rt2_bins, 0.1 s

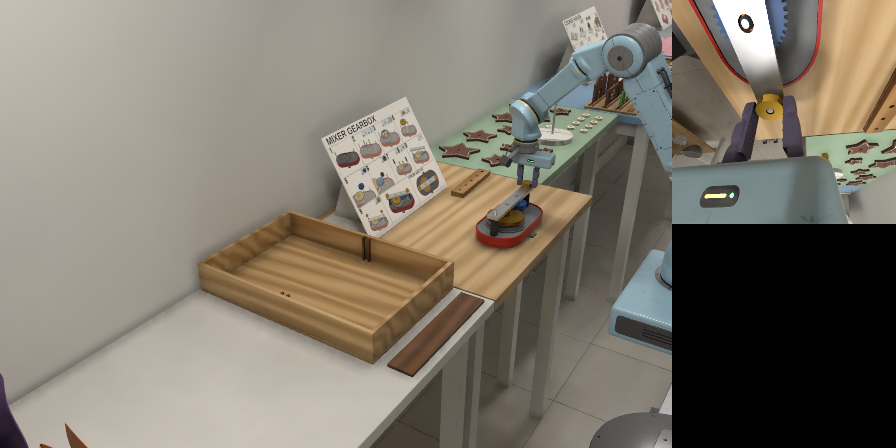R 525 -59 954, 0 0 -100, 100 7 0, 29. Base. Camera -121 1568 1702, 56 -70 -46, -79 -61 -4

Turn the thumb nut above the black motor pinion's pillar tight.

0 127 125 128 128 128 85 185 128 128 128
